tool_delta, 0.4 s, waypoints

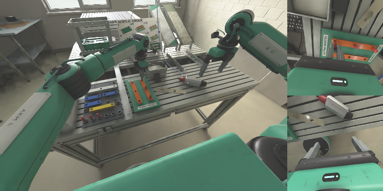R 348 297 442, 0 100 0, 95 -1 30, 110. L -13 400 552, 2 100 -1, 31 -1 -95, 10. Camera 479, 0 74 68, 100 0 0

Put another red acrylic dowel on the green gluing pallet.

L500500509501499500490
